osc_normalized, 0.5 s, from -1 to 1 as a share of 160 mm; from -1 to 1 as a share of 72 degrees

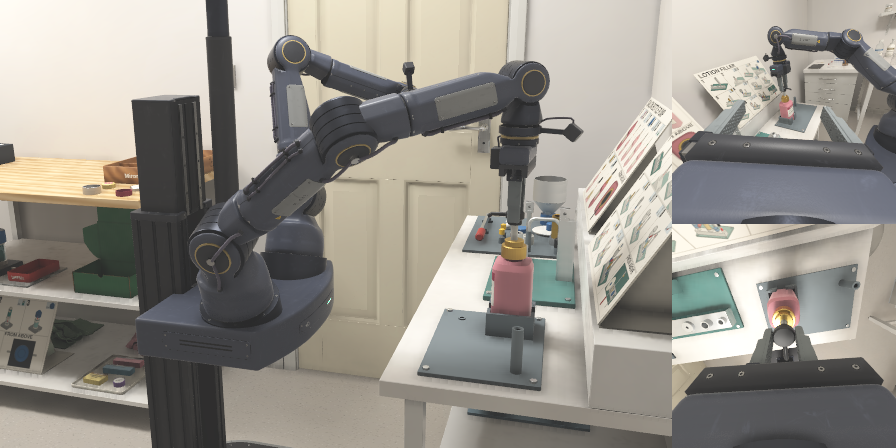R 579 -113 225, 0 0 -100, -9 -100 0, 31. L 361 263 356, 47 -88 -7, -87 -44 -22, 110. Base. Camera 637 -1323 519, -29 92 -26, 95 30 -2

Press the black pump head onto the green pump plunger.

[0.001, 0.000, -0.072, 0.000, 0.000, 0.000, 1.00, 0.000, 0.000, 0.000, 0.000, 0.000, 0.000, -1.00, 0.000, 0.000, 0.000]
